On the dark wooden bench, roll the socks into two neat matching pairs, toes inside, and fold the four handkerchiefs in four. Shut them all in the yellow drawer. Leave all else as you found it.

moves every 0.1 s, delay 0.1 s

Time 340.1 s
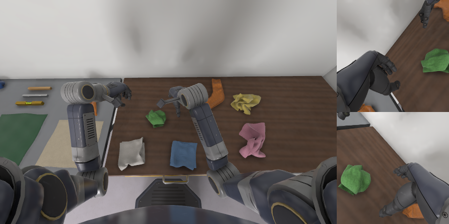C557 R506635345499600504474496597096t515488623i521605624m504606625r487607622l473601604e547628264 L450626346505599510456511411024t515473624i521433625m504434625r487433622l472431609e435628262 E500557

R478509497499506500500 L484499502501507500500
R480508497499506500500 L485499503501507500500
R481508497499505500500 L486500503501506499500
R483509497499504500500 L487500503501506499500
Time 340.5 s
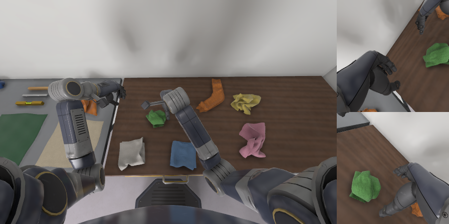C557 R496639344500600502484498599096t515488623i521605624m504606625r487607622l472601604e544627266 L443626348507599511447513416024t515473624i521433625m504434625r487433622l472431609e432627264 E500557

R485508497500504500500 L488499503501505500500
R487507497500504500500 L489499502501504500500
R488506498499504501500 L490499502501504500500
R490506498499503500500 L491499502500504500500
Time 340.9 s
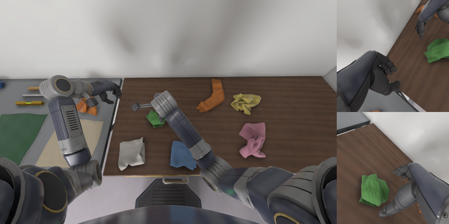C558 R489643344500600501490499599096t515488623i521605624m504606625r487607622l472601604e542627267 L438626349509599511441514420024t515473624i521433625m504434625r487433622l472431609e430626266 E500557

R490506498500502500500 L492499502500504500500
R491505498500502500500 L493499501501503500500
R492504498500503500500 L494499501501502500500
L496499500
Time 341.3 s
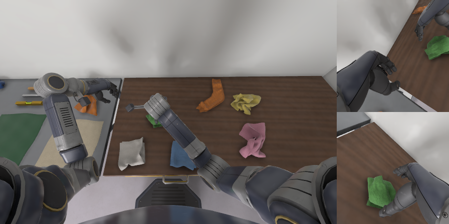C558 R485646343500600500494500600096t515488623i521605624m504606625r487607622l472601604e540626268 L434626350509599512437515424024t515473624i521433625m504434625r487433622l472431609e428624268 E500557

L499499499500501500500
hold
hold
hold
